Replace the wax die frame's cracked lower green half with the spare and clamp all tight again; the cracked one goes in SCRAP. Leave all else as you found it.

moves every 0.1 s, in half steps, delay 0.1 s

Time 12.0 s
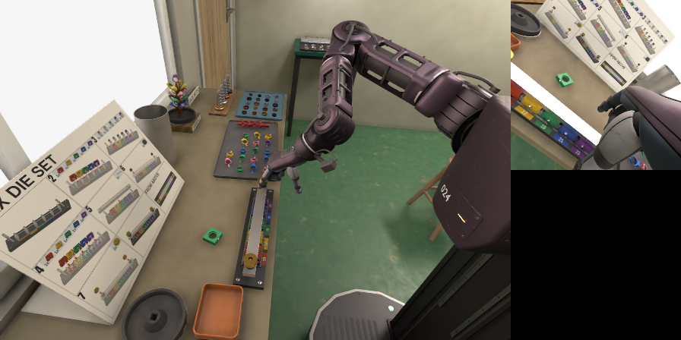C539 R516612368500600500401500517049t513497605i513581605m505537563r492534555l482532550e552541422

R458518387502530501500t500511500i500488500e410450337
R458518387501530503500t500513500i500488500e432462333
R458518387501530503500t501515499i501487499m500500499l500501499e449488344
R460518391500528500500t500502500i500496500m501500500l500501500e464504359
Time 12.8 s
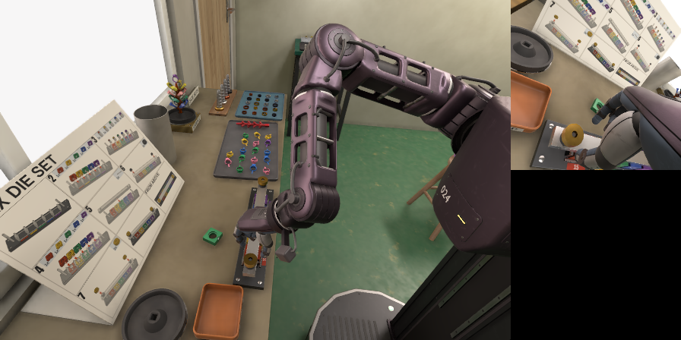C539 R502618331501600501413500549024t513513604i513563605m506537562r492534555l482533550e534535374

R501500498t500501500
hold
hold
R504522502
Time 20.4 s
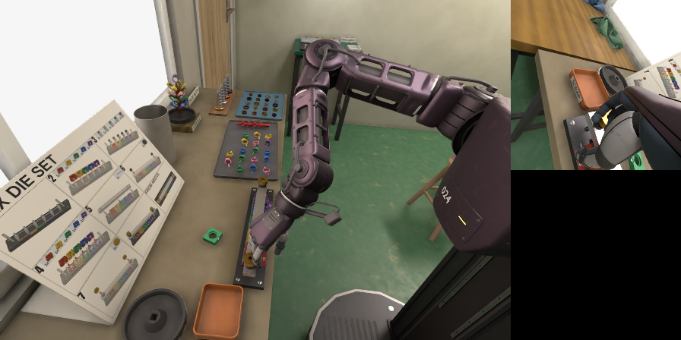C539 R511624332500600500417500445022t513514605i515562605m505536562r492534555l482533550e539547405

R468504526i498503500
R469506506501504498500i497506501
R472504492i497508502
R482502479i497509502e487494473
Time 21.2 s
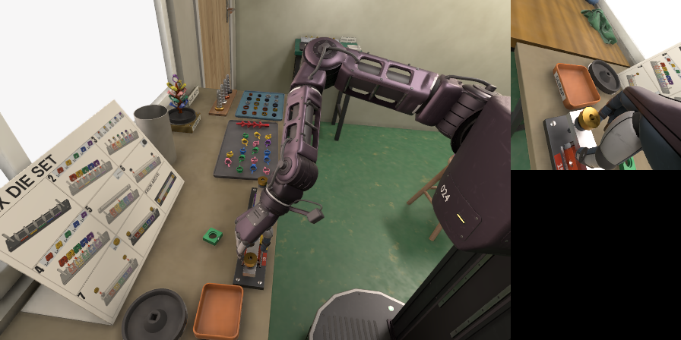C539 R503624333500600500415500448025t513515605i511568605m505536562r492534555l482533550e538547401

R529496479i501497500
R531498494500502500500i502494500
R529498504i502491500
R523498517i502489500
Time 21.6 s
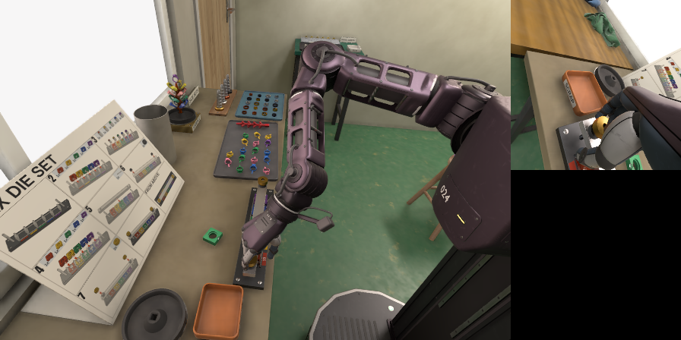C539 R508624329500600500414500449027t513515605i512573605m505536562r492534555l482533550e537548401

R513498527i501488499
R500500534i499488499
R489500537502504501500i499492499
R477502535i498496499e509490516
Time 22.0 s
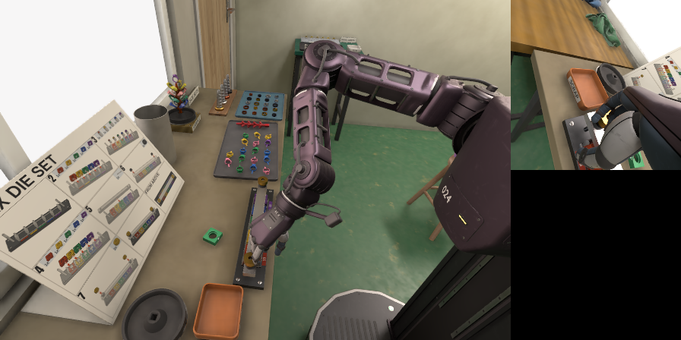C539 R511623333500600500415500448020t513514605i515559605m505536562r492534555l482533550e539547406

R469504524i498502500
R469506508501504498500i497506501
R472506494501504498500i497509501
R481504481i497510501
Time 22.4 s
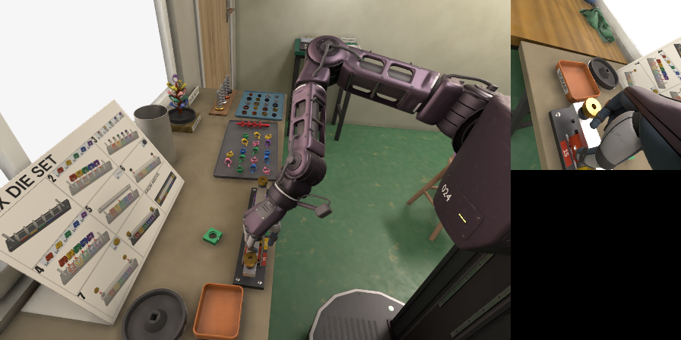C539 R506623337499600500413499450018t513515605i513554604m505536562r492534555l482533550e540546406

R486500470500502500500i498510501
R487496464500502500500i499506501
R486494466
R490496477
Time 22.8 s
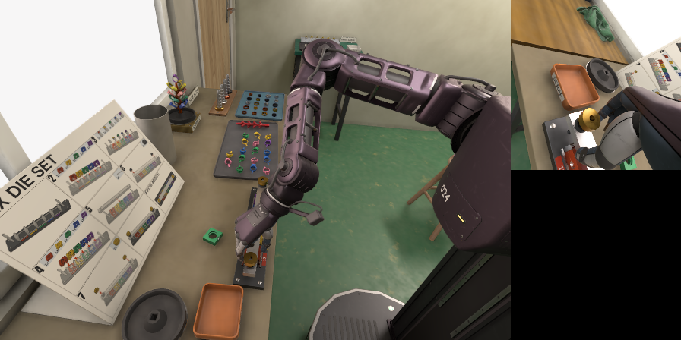C539 R503624333500600500413500451024t513515605i511567605m505536562r492534555l482533550e538547402

Ri501498500
Ri502497500
hold
hold
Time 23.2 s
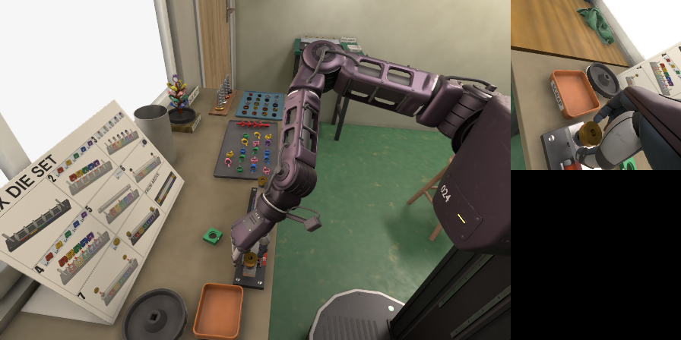C539 R501623330500600500413500452023t513514605i512565606m505536562r492534555l482533550e537547399

hold
R512500499500502500500
R526502498
R534502495500504500500e501500503
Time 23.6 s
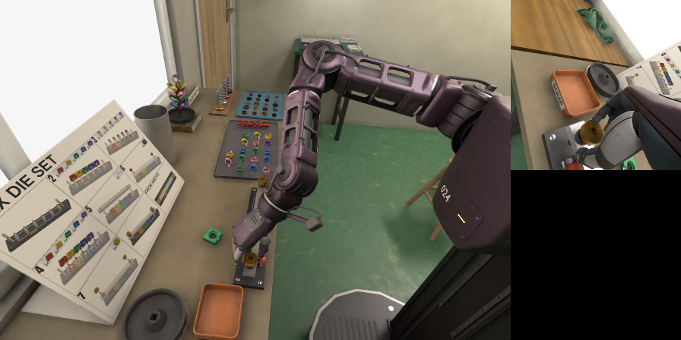C539 R503624330500600500412500452023t513514605i513565606m505536562r492534555l482533550e537547400

R536500492
R534500495502502501500
R530498502502502501500i500493499
R524500515500504500500i500491499
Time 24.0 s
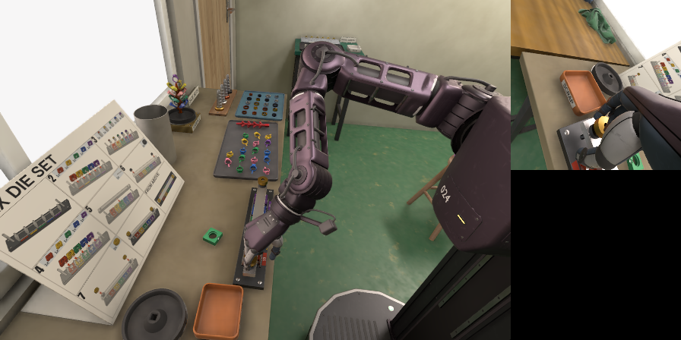C539 R509624329499600500411499454026t513514605i513571606m505536562r492534555l482533550e537547400

R515500524i499489499
R503500533500504500500i499491499
R491500538503506499500i498492499
R480504534
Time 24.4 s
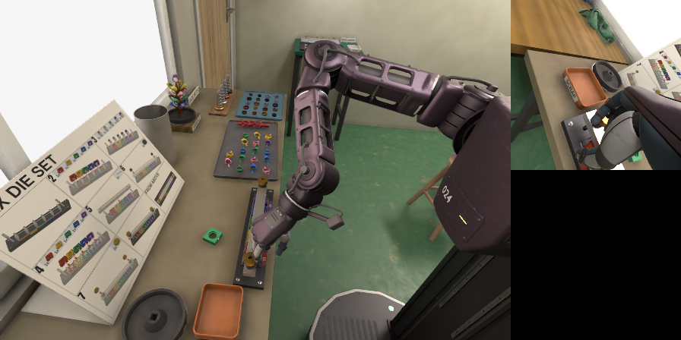C539 R511623332499600499411499454020t513514605i515558604m505536562r492534555l482533550e538548403

R472506524501506498500i497503501
R470506509i497506501
R472504497500504500500i498508501
R479502480i499509501e489494474
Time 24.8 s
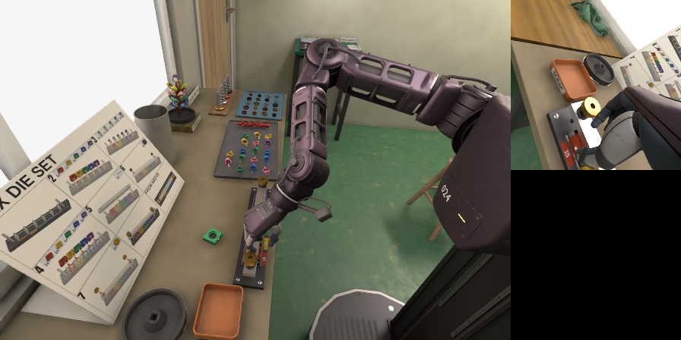C539 R506623337500600500409499458020t513515605i512558605m505536562r492534555l482533550e539548406

R488500471501504498500i499508501e486492466
R500500466e486496466
R510498464502504501500i500502500e487506473
R520498467e490508477
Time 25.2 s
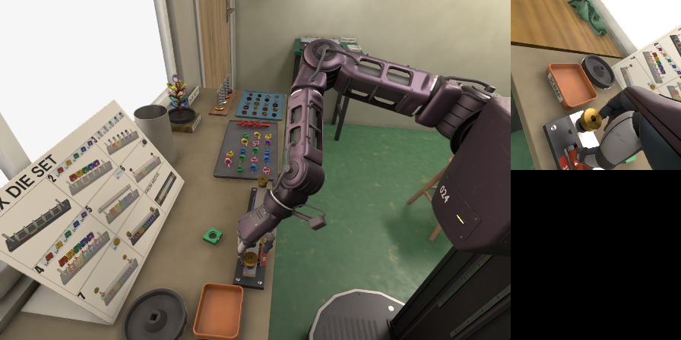C539 R504624332500600500409500460025t513515605i511569606m505536562r492534555l482533550e537547401

R526498477500502500500i502496499e494504486
R527500492500502500500i502494499
R526498502500504500500i501492499
R522500514i500492500
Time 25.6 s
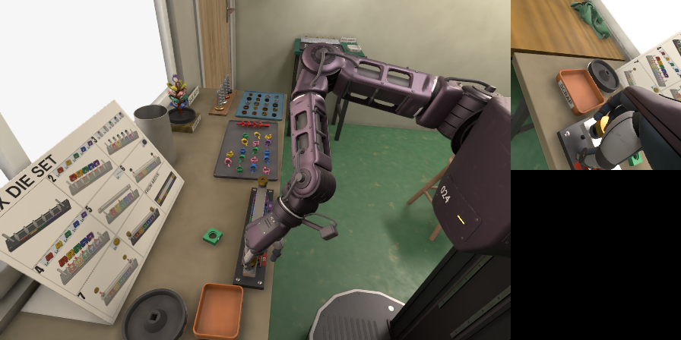C539 R509623328500600500408500461025t513514605i514568605m505536562r492534555l482533550e536548398

R516500525500504500500i499493500
R504500531500504500500i499497500
R493502535i498500500
R481502531500504500500i498504500
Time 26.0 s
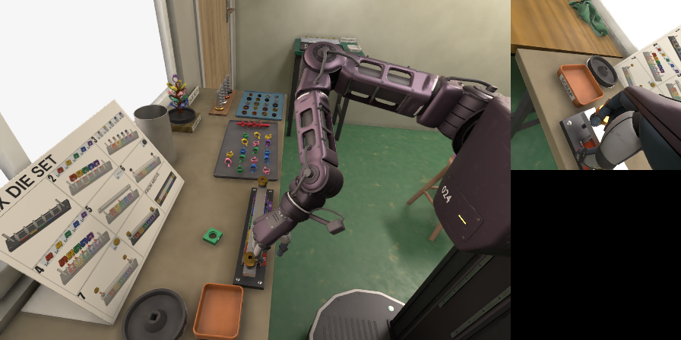C539 R511623332500600500407499463019t513515605i514557605m505536562r492534555l482533550e537548401

R474504523501504498500i498506501
R472504510501504498500i499508501
R473504495503504499500i499508501
R480502483i499506500e490496477
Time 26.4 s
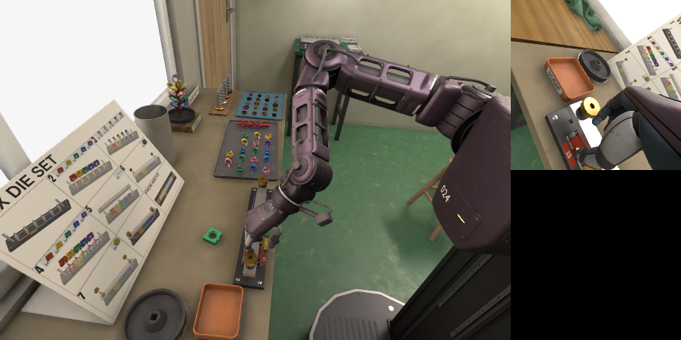C539 R507623336500600500406500465022t513515605i512563605m505536562r492534555l482533550e539548404

R484498474500504500500e488496471
R483496468
R482494470500504500500i501499500
R486496479i501498500
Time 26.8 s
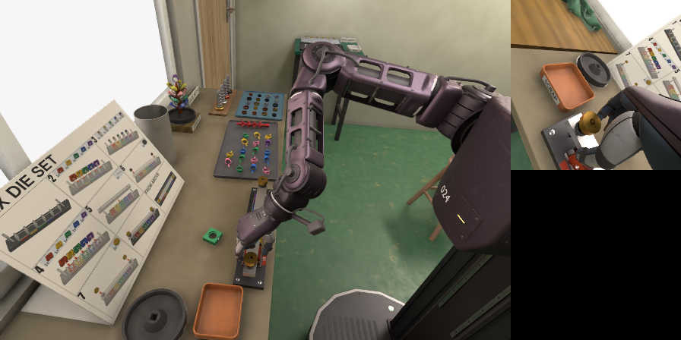C539 R502623331500600500406500467024t513515605i511567605m505536562r492534555l482533550e536548398

Rt500505500i501495500
Ri501495500
Rt500505500i501495500
Rt500504500i500495500
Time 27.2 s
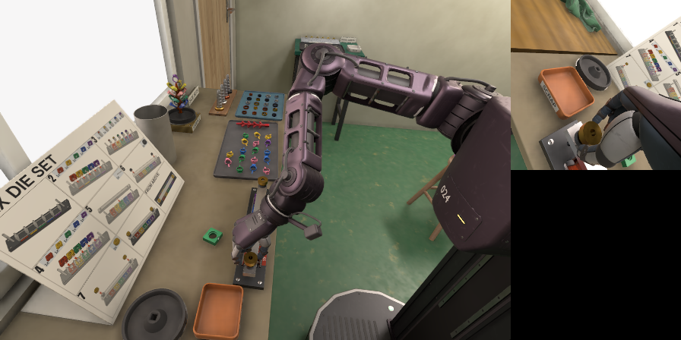C539 R501623330500600500405500468017t513519605i513562605m505536562r492534555l482533550e536548397

Rt500504500i500495500
R501500498500498500500t500504500i500495500
Rt500502500i500498500
Rt500506498i500494498m500500499r500500499
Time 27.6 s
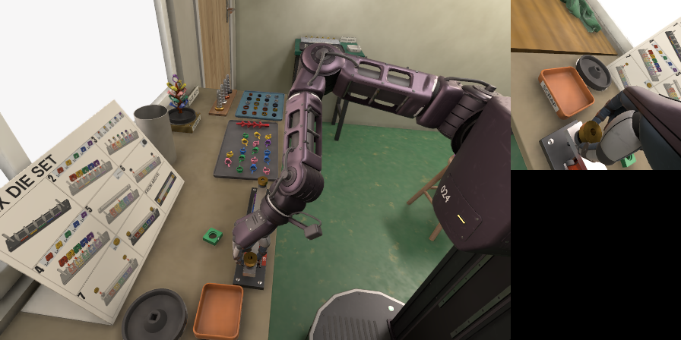C539 R501623330500600500406500467014t513521605i513559606m505536562r492534555l482533550e536548397

Rt501509498i501491498m500500497r500500497l500500498
hold
R501492498t500510498i501491498m500500497
R501480498i501491498m500500497r500500498l500500498
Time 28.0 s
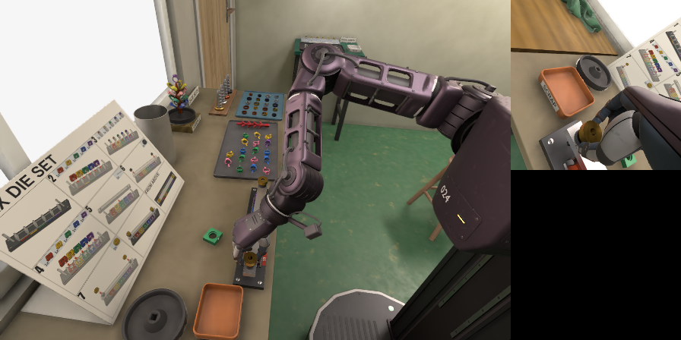C539 R501623330500600500406500467013t513522605i513558605m505536559r492534553l482533548e536547397

R496472498i501490498r500500498
R487472500500502500500m500500497r500500498l501500498
R468490501500504500500t501511497i501489497r500500498l500501498
R444520504500504500500t501512497i502488497m500500498r499500498e492514485
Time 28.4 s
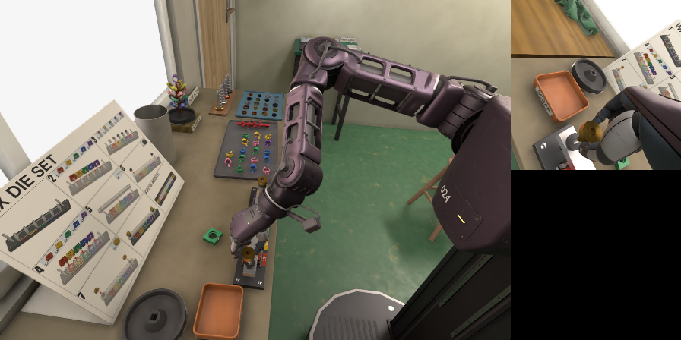C539 R498618330500600500405500468012t513522605i512558605m505536555r492534550l482534545e536545397

R429548506502504501500m500500498r499500498l500500498e486534475
R419568507502506501500m500501498r500501498l500501498e485550469
R434574506499506502500e486566475
R458572503499504502500
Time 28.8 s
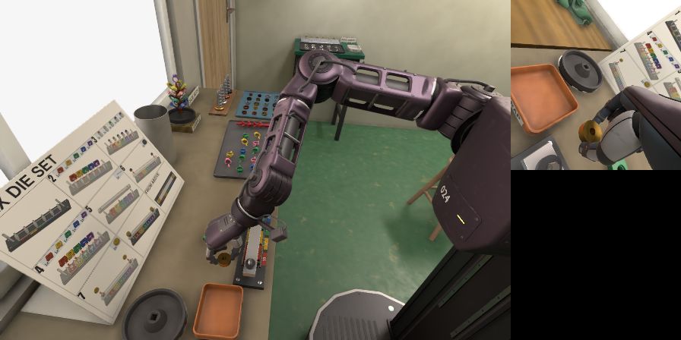C539 R484630332501600500404501471013t513522605i513558605m505537553r492535548l482535543e533554391

R484556501499504502500
R496536498r499501499e499546497
R500518500t500506499i500494499r500501500
Rt500499500i500499500r500499500
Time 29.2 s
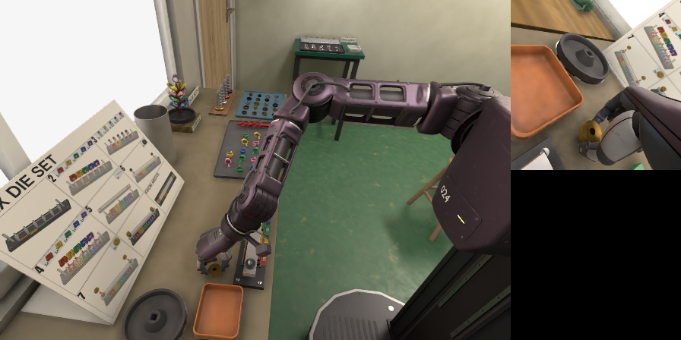C539 R482638332500600500404500473013t513522605i513558605m505537553r492535547l482535543e533561390

Rt500498500i500502500r500499500
R501502498t500496500i500504500
Rt500494500i500507500m500499502r500500502l500500501
Rt500493500i500507500m500500505r500500503l501498502
